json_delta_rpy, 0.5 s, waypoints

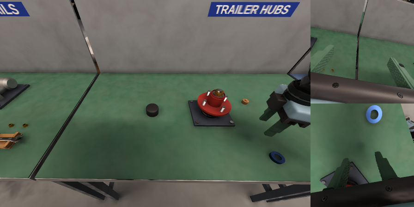R 439 -359 103, 1 0 -100, -95 31 -1, 52. L 330 445 389, 92 -9 -38, -9 -100 2, 110. Base. Camera 207 2 428, 70 1 -71, 2 -100 0

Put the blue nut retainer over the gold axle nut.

{"right": {"position": {"x": -36.1, "y": -32.7, "z": -37.0}, "rotation": {"roll": -0.5, "pitch": 0.2, "yaw": 52.1}, "grip": 0.50}, "left": {"position": {"x": 0.0, "y": -0.1, "z": 0.0}}, "base": {"forward": 0.0, "left": -0.1, "turn_left": 0.0}}
